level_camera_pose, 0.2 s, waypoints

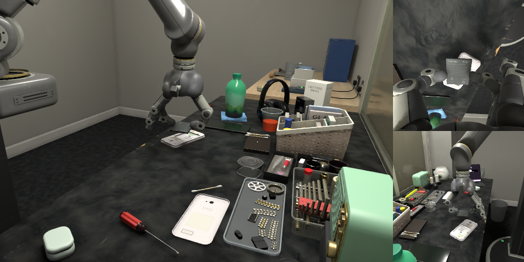R -32 276 793, -1 99 11, -97 -4 26, 45, tips 0 -36 158, 30 95 176, 0 32 160, -30 99 175. Camera 1089, 1 34 94, 100 -4 0
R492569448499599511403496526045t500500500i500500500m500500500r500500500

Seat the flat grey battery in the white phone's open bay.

R496575462506599516423494564030t500505498i500499501m500491496r500498501
